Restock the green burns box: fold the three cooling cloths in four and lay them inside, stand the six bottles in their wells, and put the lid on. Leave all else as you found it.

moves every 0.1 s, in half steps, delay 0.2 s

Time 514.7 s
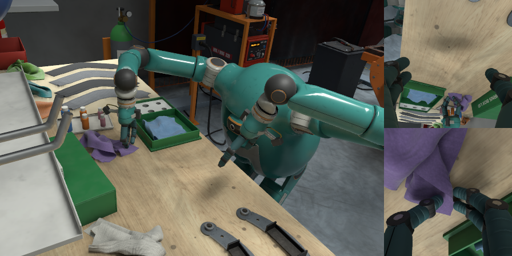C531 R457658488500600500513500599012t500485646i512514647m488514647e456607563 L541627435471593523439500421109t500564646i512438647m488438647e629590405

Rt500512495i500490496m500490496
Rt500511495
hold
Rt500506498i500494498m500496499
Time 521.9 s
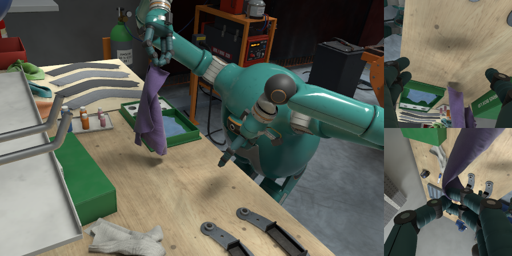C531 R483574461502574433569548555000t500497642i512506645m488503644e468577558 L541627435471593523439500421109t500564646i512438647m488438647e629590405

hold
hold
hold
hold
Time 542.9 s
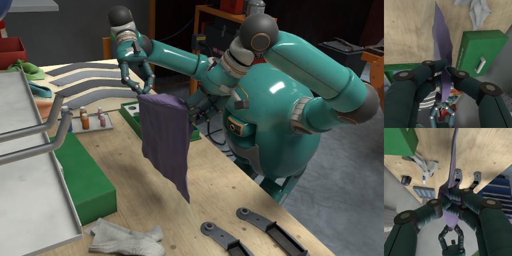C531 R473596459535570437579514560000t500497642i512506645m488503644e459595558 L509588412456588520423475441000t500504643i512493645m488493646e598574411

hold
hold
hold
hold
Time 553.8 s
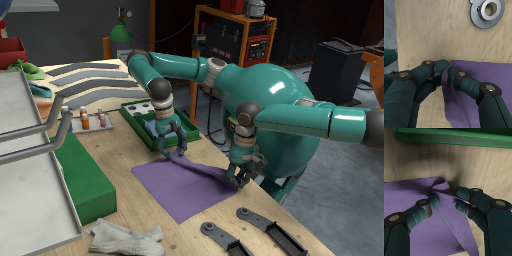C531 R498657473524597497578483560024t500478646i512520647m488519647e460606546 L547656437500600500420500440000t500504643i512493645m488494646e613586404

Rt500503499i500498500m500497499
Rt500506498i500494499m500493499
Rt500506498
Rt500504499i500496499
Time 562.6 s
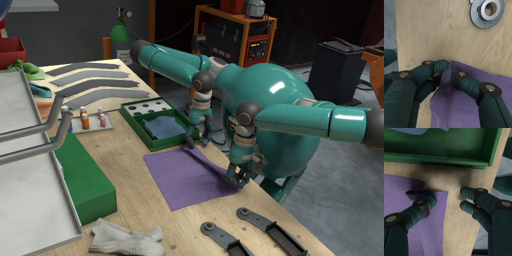C531 R519657492500600500579500561032t500475646i512525646m488524647e463596543 L547656437500600500420500440000t500504643i512493645m488494646e613585404

R493496488t500502499m500499500
R492498486t500503499i500498500m500498500
R493500488t500499500i500499500m500499500
R495506491t500502500i500498500m500498500
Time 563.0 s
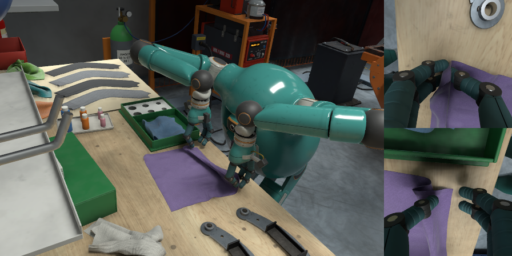C531 R517656490500600500579500561028t500478645i512523646m488523647e464595542 L547656437500600500420500440000t500504643i512493645m488494646e613585404

R496510495t500499500i500499500m500499500
R499510498
R500510500
hold
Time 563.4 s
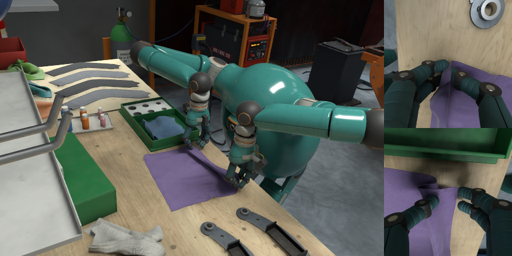C531 R516657488500600500579500561026t500478645i512522646m488521646e464596541 L547656437500600500420500440000t500504643i512493645m488494646e613585404

hold
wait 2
R500502500
R500504500
R500504500
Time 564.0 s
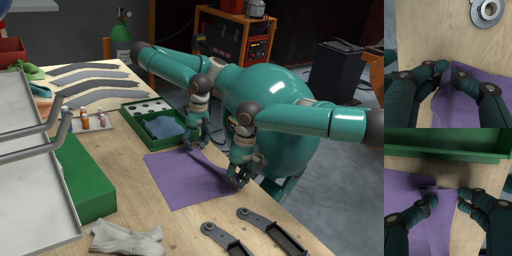C531 R516658488500600500579500561027t500477645i512522646m488521646e463597541 L547656437500600500420500440000t500504643i512493645m488494646e613585404

R500504500
R500504500
R500504500t500500501
hold
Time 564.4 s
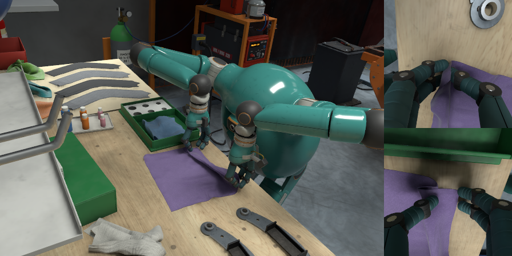C531 R516659488500600500579500561026t500478645i512522646m488521646e463597541 L547656437500600500420500440000t500504643i512493645m488494646e613585404

Rt500499501
hold
Rt500498501
hold
Rt500497501
hold
Rt500497501
Rt500497501
Rt500499501i500498500m500498500
R500504500t500503500
Rt500502500i500499500m500499500
Rt500503499i500499500m500499500
Rt500507498i500495499m500495499
Rt500512496i500491498m500491498
Rt500512496i500491497m500490497
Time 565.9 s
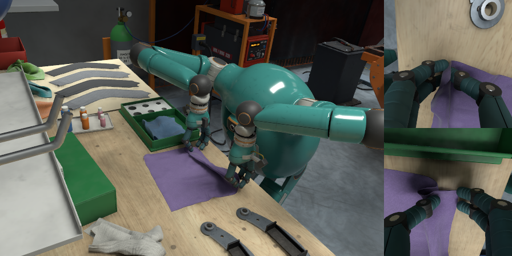C531 R516659488500600500579500561022t500481645i512520646m488520646e463598541 L547656437500600500420500440000t500504643i512493645m488494646e613585404

R500502500i500493498
R500504500t500502500i500497500m500497500
R500504500t500498502i500500501m500501501
R500504500t500496502i500502501
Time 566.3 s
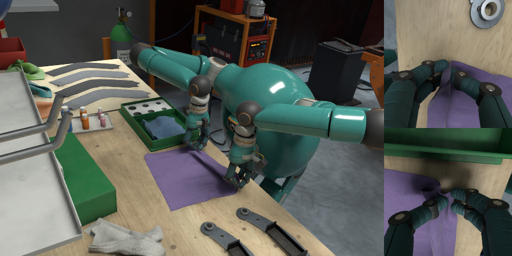C531 R516660488500600500579500561001t500492641i512511644m488510644e463598541 L547656437500600500420500440000t500504643i512493645m488494646e613585404

Rt500497502i500502501m500502501
Rt500496502
Rm500502501
Rt500496502i500503501m500502501
Rt500495502m500503501
Rt500494503i500502502m500503502
Rt500493503i500502502
Rt500496503m500501502
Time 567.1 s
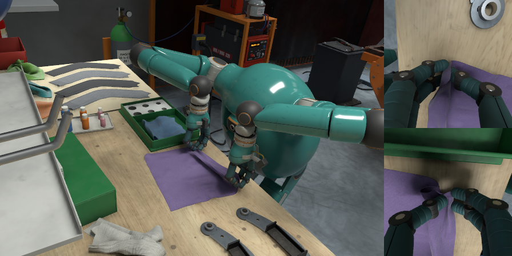C531 R516660488500600500579500561004t500490643i512512645m488512645e463598541 L547656437500600500420500440000t500504643i512493645m488494646e613585404

Rt500499501i500501500m500499500
Rt500505499i500496499m500496499
R500504500t500510496i500492497m500492497
Rm500492497
R500502500t500507497i500493498m500493498
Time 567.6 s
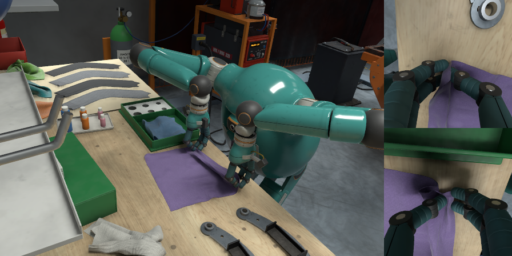C531 R516660488500600500579500561003t500491643i512511645m488510646e463598541 L547656437500600500420500440000t500504643i512493645m488494646e613585404

Rt500506498m500494498
R500504500
Rm500494498
hold
hold
Rt500507497i500495498m500493498
hold
hold
R498502501i500494498
hold
R500504500m500493497
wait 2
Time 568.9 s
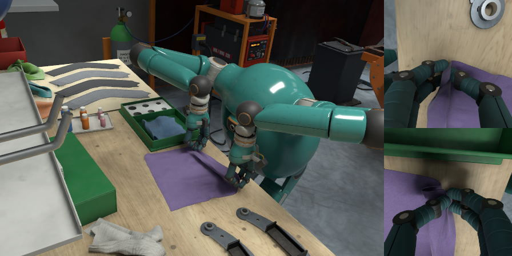C531 R516660488500600500579500561000t500495643i512507645m488507645e463598541 L547656437500600500420500440000t500504643i512493645m488494646e613585404

hold
R499498498 L500496500
R499490498 L499494498
R499482498 L499490498
R499474498 L499486498
R498470497 L497482500
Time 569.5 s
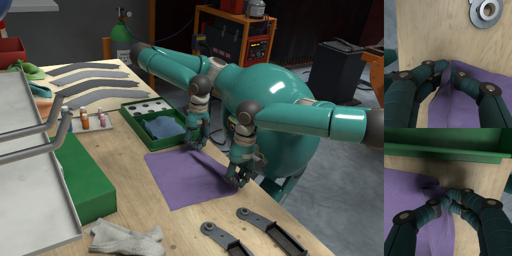C531 R516659488500600500579500561000t500495643i512507645m488507645e463598541 L547655436500600500420500440000t500504643i512493645m488494646e613585404

R496468495 L496480498
R495468494 L496478498
R491470492 L495476496
R489470489 L494476495
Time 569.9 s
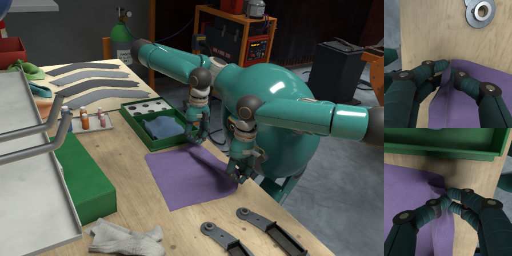C531 R516652487500600500579500561000t500495643i512507645m488507645e464595542 L546651436500600500420500440000t500504643i512493645m488494646e613584404

R486470488 L494476495
R486474488 L494476495
R485478487 L494478495
R487484490 L494482495
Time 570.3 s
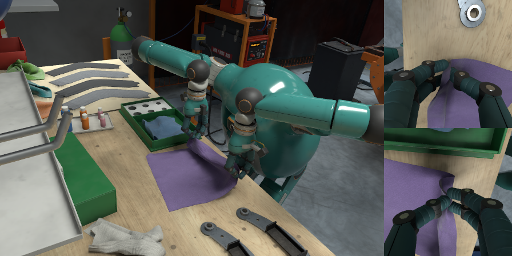C531 R513645485501600500579500561000t500495643i512507645m488507645e465592542 L545645435500600500420500440000t500504643i512493645m488494646e613583405

R491490492 L495486496
R495494496
hold
R500500500
